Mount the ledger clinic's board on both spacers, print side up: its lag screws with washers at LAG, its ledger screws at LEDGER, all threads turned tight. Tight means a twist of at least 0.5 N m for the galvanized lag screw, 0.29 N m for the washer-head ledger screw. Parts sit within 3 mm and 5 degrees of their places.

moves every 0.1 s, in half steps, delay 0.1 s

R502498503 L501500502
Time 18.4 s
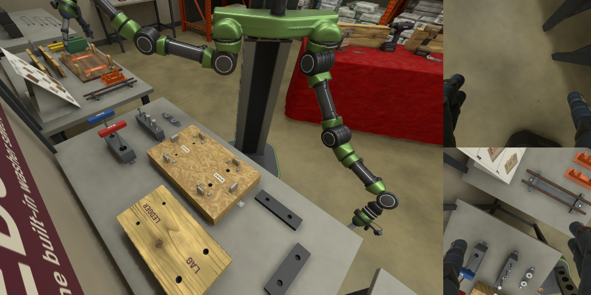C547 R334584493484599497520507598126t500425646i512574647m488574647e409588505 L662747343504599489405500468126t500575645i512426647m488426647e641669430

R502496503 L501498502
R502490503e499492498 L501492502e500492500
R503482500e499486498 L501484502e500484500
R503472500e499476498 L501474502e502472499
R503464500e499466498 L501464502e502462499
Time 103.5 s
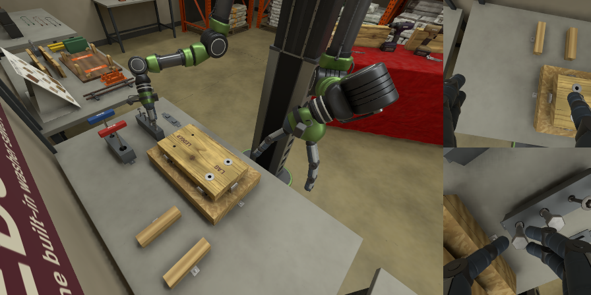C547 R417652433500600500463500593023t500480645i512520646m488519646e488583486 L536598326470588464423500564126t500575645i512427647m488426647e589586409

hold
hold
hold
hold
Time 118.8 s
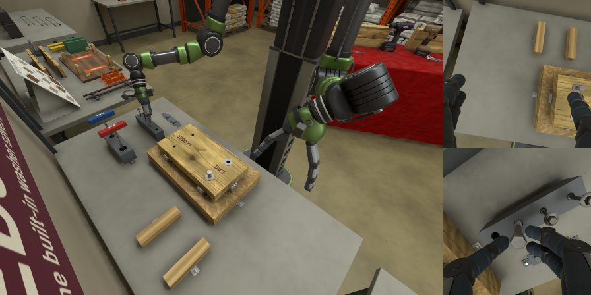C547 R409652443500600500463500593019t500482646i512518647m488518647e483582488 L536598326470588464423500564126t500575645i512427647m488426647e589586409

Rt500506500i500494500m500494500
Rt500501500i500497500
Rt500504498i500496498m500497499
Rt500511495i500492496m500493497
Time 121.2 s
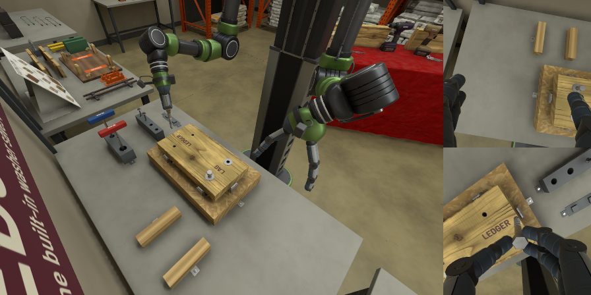C547 R447619412500600501468499595011t500487645i512515647m488514646e500585486 L536598326470588464423500564126t500575645i512427647m488426647e589586409

R625494419500506500500
R627494421
R625494419497504500500
R628494419497504500500
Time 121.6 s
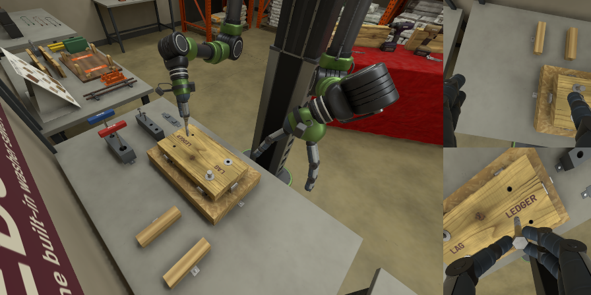C547 R466619399500600501470499595011t500487645i512515647m488514646e505586486 L536599326470588464423500564126t500575645i512427647m488426647e589586409

R627494418497506500500
R628494419499506499500
R625492419
R622492422499504499500
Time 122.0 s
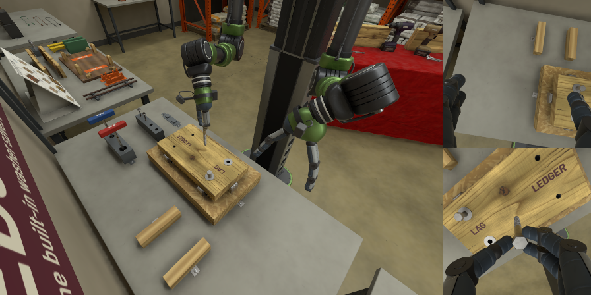C547 R485618386499600501473499596011t500487645i512515647m488514646e507586483 L536599326470588464423500564126t500575645i512427647m488426647e589586409

R615494426499504499500
R595494440
R573494457
R544496474
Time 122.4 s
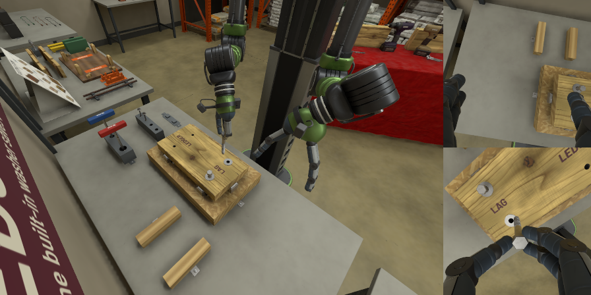C547 R502617375500600501475499597011t500487645i512515647m488514646e509584475 L536599325470588464423500564126t500575645i512427647m488426647e589586409

R523496489500502500500
hold
hold
R500498503
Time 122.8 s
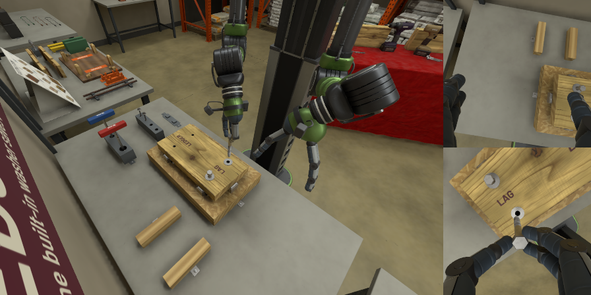C547 R506617373500600501476499597011t500487645i512515647m488514646e511584472 L536599325470588464423500564126t500575645i512427647m488426647e589586409

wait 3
R499498504
hold
hold
R499516507
R497536508499502499500
R497550508
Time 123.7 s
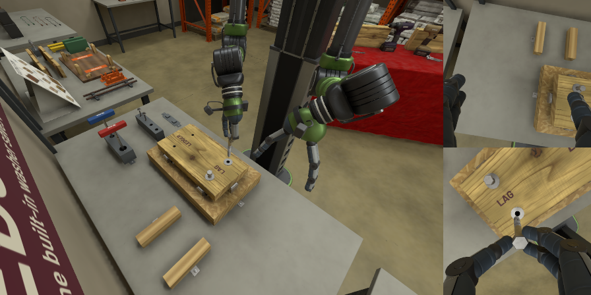C547 R506618373500600501476499597011t500487645i512515647m488514646e511584473 L536599325470588464423500564126t500575645i512427647m488426647e589586409

R499554507
R499556504499502501500
R500558500t500514494i500486494m500487494
R500564497
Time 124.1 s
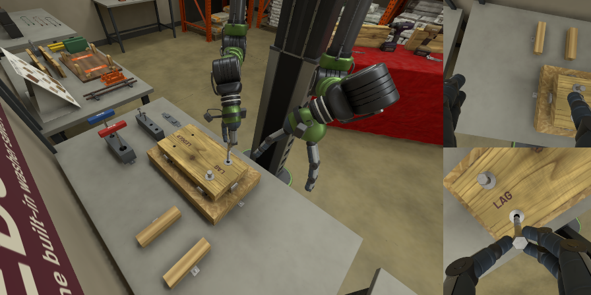C547 R505626373500600501477500597011t500487645i512515647m488514646e511584475 L536599325470588464423500564126t500575645i512427647m488426647e589586409

R499568496
R499572496500500500500
R499572499
R500562500
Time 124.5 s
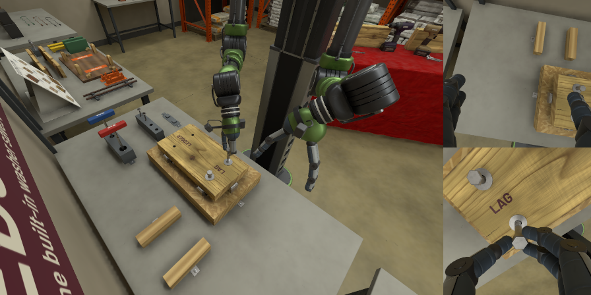C547 R505636372500600501477499597010t500486645i512514647m488513646e511584475 L536599325470588464423500564126t500575645i512427647m488426647e589586409

R500548503
R500528503
hold
hold
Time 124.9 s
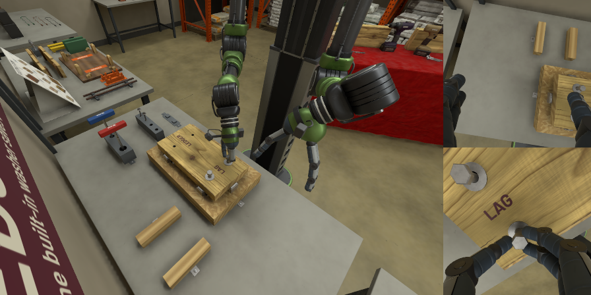C547 R505645372500600501477499597010t500486645i512514647m488513646e511584475 L536599325470588464423500564126t500575645i512427647m488426647e589586409

hold
R499498501
hold
Rt500511496i500492497m500491497
Rt500504499i500497499m500497499
Rt500499500i500501500m500501500
Rt500498500i500502500m500502500
Rt500497500i500503500m500503500
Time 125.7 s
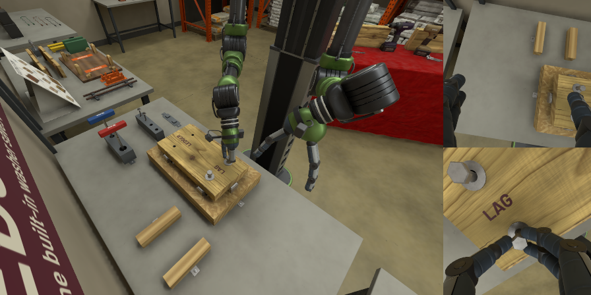C547 R505645372500600500477499597012t500486645i512514646m488515646e511584475 L536599325470588464423500564126t500575645i512427647m488426647e589586409

Rt500496500i500504500m500503500
Rt500491500i500510500m500508500
Ri500510500m500509500
Ri500506500m500508500
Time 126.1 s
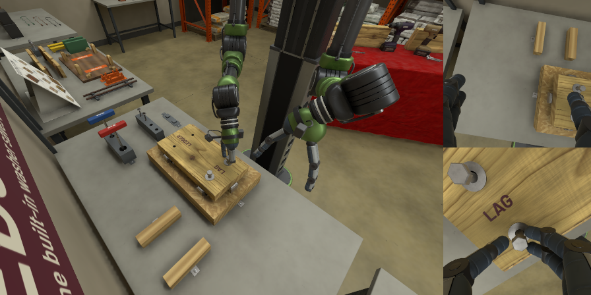C547 R505645372500600500477499597024t500479645i512520646m488521646e511584475 L536599325470588464423500564126t500575645i512427647m488426647e589586409

Rm500502500
R500496503
R499478504t500499500m500498500
R493460510
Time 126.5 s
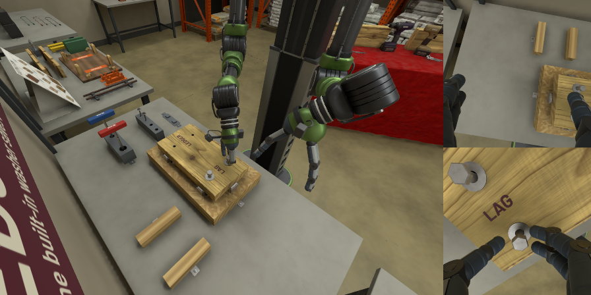C547 R505645372500600501477499597032t500476645i512524646m488525646e511584475 L536599325470588464423500564126t500575645i512427647m488426647e589586409

R466454531499496504500
R436460557497490508500
R407472580496486513500
R393484594496484516500
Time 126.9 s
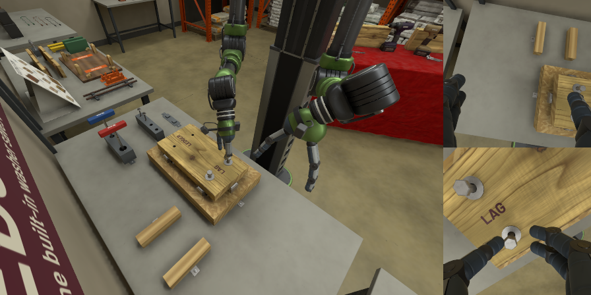C547 R499639376497600499475500597032t500475645i512524646m488524646e510585478 L536599325470588464423500564126t500575645i512427647m488426647e589586409

R384490599496484516500
R384494602496484516500
R383494601496484516500
R383494601494484517500
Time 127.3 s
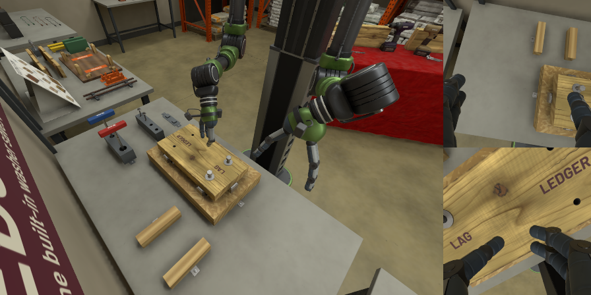C547 R482637391490599496466500594032t500475645i512524646m488524646e510587490 L536599326470588464423500564126t500575645i512427647m488426647e589586409

R383494601494484514500
R382496599496486513500
R380498598497488508500
R380500598497490506500
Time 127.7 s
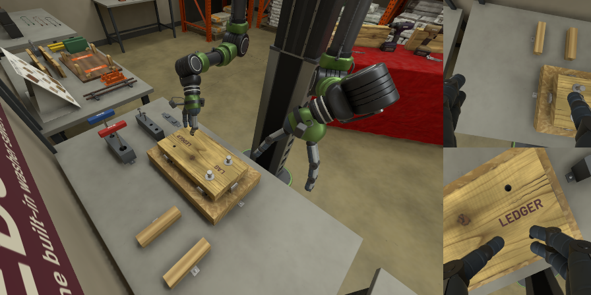C547 R463637406484598492459501591032t500475645i512524646m488524646e513587498 L536599326470588464423500564126t500575645i512427647m488426647e589586409

R377502595499494501500
R376506593501498499500
R375508592504502493500
R376510591507504490500
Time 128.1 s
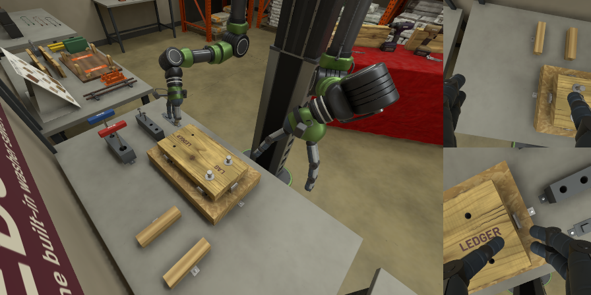C547 R445637420483598491456501590032t500475645i512524646m488524646e512587497 L536598326470588464423500564126t500575645i512427647m488426647e589586409

R375510589507506487500
R373510591509506486500
R373510591509508486500
R373510591509508486500
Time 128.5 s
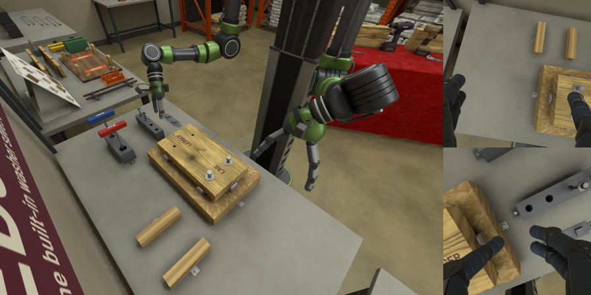C547 R425639433490599494458501591032t500475645i512524646m488524646e502586492 L536599326470588464423500564126t500575645i512427647m488426647e589586409

R375512589507508487500
R382514585507506487500
R404524568506506489500
R433534549
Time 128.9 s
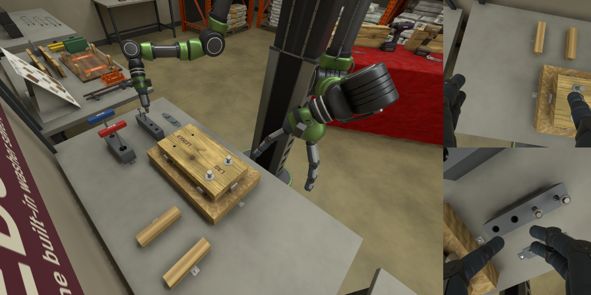C547 R406642447497600498462501592032t500475645i512524646m488524646e486583489 L536598326470588464423500564126t500575645i512427647m488426647e589586409

R463532528
R484520515
hold
hold
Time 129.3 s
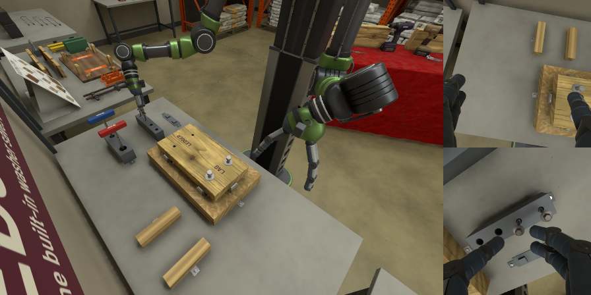C547 R400646452500600500463500593032t500475645i512524646m488524646e477579489 L536598326470588464423500564126t500575645i512427647m488426647e589586410

R501498501500500500500
hold
hold
R503516500t500502500i500498500m500498500
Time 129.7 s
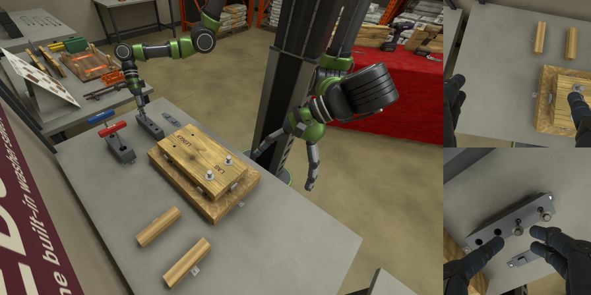C547 R400646452500600500463500593032t500475645i512524646m488524646e476579489 L536598326470588464423500564126t500575645i512427647m488426647e589586409

R504534499t500507498i500495499m500495499
R504544499t500502500i500498500m500498500
R504542499t500509497i500493498m500493498
R503528500t500498501i500501501m500501501
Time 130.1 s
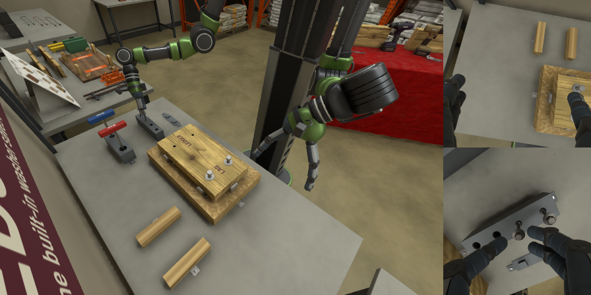C547 R400651451500600500463500593025t500479644i512521646m488521646e476579489 L536598326470588464423500564126t500575645i512427647m488426647e589586409

hold
hold
R501500501
hold
hold
